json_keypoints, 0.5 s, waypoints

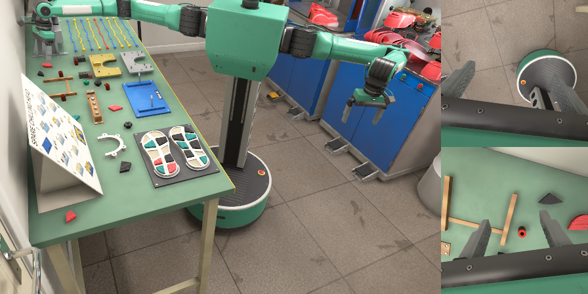R 286 -900 993, 20 -10 -97, -42 -91 1, 71. L 345 526 1054, 0 0 -100, 29 -96 0, 110. Base. Camera 1475 225 1700, -76 -15 -63, -27 96 9
{"right": {"points": [262.2, -888.0, 1110.2, 305.5, -859.0, 992.9, 267.3, -941.7, 993.8]}, "left": {"points": [345.6, 525.4, 1173.7, 364.4, 463.5, 1053.6, 326.1, 587.7, 1053.9]}, "base": [0.0, 0.0, 0.000]}

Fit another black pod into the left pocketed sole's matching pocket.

{"right": {"points": [222.3, -962.0, 1061.1, 272.3, -938.9, 945.2, 224.8, -1016.6, 945.0]}, "left": {"points": [345.9, 525.2, 1174.2, 364.8, 463.1, 1054.1, 326.5, 587.4, 1054.3]}}
